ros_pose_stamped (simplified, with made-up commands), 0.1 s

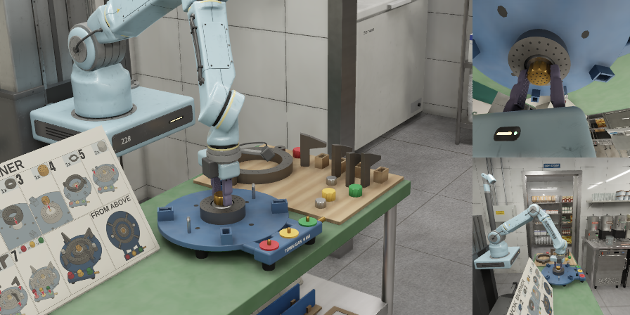R 595 -165 80, 0 0 -100, 93 -37 0, 34. Base. Camera 1540 -1277 746, -59 72 -37, 78 62 -4
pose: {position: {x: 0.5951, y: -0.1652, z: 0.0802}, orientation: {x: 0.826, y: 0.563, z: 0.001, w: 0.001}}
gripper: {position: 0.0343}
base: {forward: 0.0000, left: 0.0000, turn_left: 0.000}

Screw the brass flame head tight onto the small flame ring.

pose: {position: {x: 0.5905, y: -0.1706, z: 0.0802}, orientation: {x: 0.935, y: 0.354, z: -0.003, w: -0.002}}
gripper: {position: 0.0000}
base: {forward: 0.0000, left: -0.0002, turn_left: 0.000}
